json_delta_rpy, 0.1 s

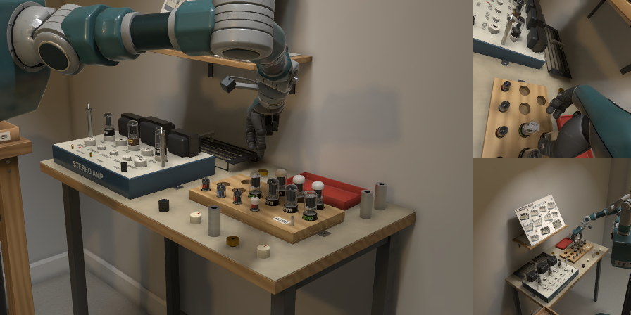R 425 -393 952, 0 -1 -100, 82 57 0, 41, tips 15 19 125, 23 75 126, 7 75 125, -10 40 66, -22 39 59. Base. Camera -825 -877 1361, 87 38 -31, 40 -92 1

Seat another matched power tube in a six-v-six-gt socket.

{"arm": {"position": {"x": -7.1, "y": -21.9, "z": -4.4}, "rotation": {"roll": 0.0, "pitch": 0.0, "yaw": -0.7}}}
